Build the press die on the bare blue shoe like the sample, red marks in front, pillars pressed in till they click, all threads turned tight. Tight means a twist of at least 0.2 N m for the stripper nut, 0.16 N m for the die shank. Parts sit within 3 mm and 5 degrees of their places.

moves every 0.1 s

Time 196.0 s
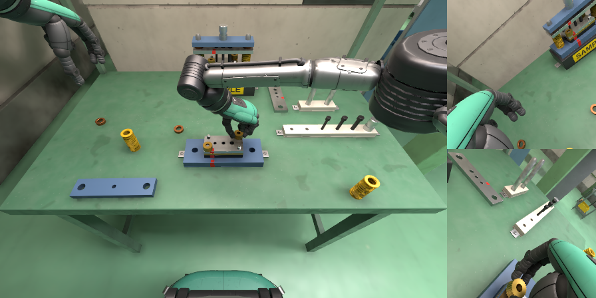C552 R510597340502600499598498519017t514528624i524560625m507561625r489543556l478542551e559531301 L428550345499600500500500400071t515496624i524411625m506411625r490460566l479461559e378531258 E500544

R498499500499540500500e469483499
R498498500500517501500
hold
R499499501
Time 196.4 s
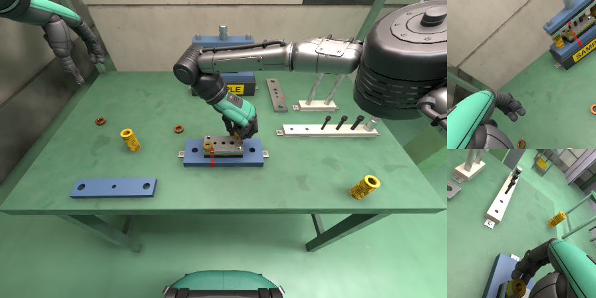C552 R510597340502600499599498483017t514528624i524560625m507561625r489543556l478542551e552527301 L428550345499600500500500400071t515496624i524411625m506411625r490460566l479461559e378531258 E500544

Rt504517495i498491497m499490496
R498499501500496501500t502507498i499496499m500496498
R498499501500489501500t500499500i500501500m501500500
R498499501500471501500m500501500
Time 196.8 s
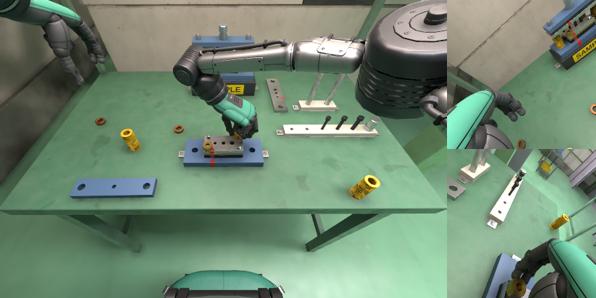C552 R510597340501600499599498487019t515528624i524561626m507562626r489543556l478542551e553527301 L428550345500600500500500400071t515496624i524411625m506411625r490460566l479461559e378531258 E500544

R498499501500453500500t499498500i500501500m500501500e520481498
R497499500500442500500t500498500i500502500m500501499
R498499499500440500500t500495500i500505500m500503499r500500501e535477493
R499499499500440500500t500497500i500506500m500505499r500499502l500499501
